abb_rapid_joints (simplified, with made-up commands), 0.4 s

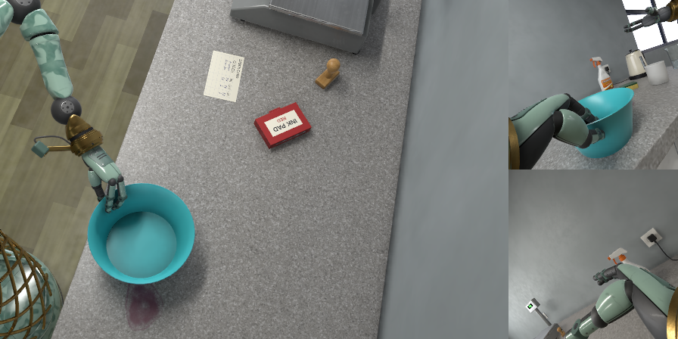R joints 142 122 64 116 -47 -38 40, 362 -307 281, 41 91 5, 91 -42 7, 81, tips 13 -10 103, 18 89 104, 3 90 105. L joints 89 54 65 123 -9 14 -61, 384 17 63, 6 -62 -78, -77 47 -43, 0, tips 13 -32 104, 18 -42 106, 3 -43 105. Torso joints 717. Camera 439 -412 1212, 19 40 -90, 98 -8 17
T_ROB_R: MoveAbsJ [141.5,121.8,64.2,116.0,-46.8,-38.5,39.7], v10, fine, tool0;
T_ROB_R: g_MoveTo 80.6;
T_ROB_R: Set_thumb [12.6,-10.3,103.3];
T_ROB_R: Set_index [17.8,89.0,104.3];
T_ROB_R: Set_middle [3.4,89.6,105.3];
T_ROB_L: MoveAbsJ [89.4,54.0,65.5,122.9,-9.3,14.2,-61.0], v10, fine, tool0;
T_ROB_L: g_MoveTo 0.0;
T_ROB_L: Set_thumb [12.5,-32.5,104.2];
T_ROB_L: Set_index [18.2,-42.1,105.5];
T_ROB_L: Set_middle [3.3,-42.9,105.1];
Set_torso [717.2];

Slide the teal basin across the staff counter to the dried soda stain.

T_ROB_R: MoveAbsJ [141.5,121.8,64.3,116.1,-46.8,-38.4,39.8], v10, fine, tool0;
T_ROB_L: MoveAbsJ [88.2,38.3,68.5,110.7,-6.9,16.5,-57.4], v200, fine, tool0;
T_ROB_L: g_MoveTo 0.2;
T_ROB_L: Set_thumb [15.0,-51.4,96.0];
T_ROB_L: Set_index [15.9,-28.0,99.3];
T_ROB_L: Set_middle [3.5,-35.6,101.2];
